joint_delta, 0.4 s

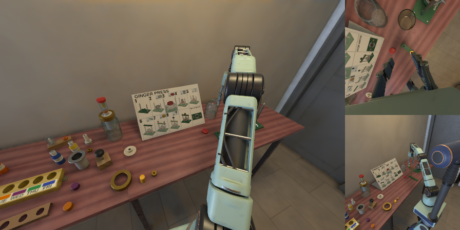R joints 31 47 -7 43 5 90 4, 556 -355 1175, 0 0 -100, -64 -77 0, 61. Torso joints 423. Base. Camera 4 114 1574, 78 -19 -60, -24 -97 0

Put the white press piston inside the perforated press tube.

R501501500499500501500500 B495571500
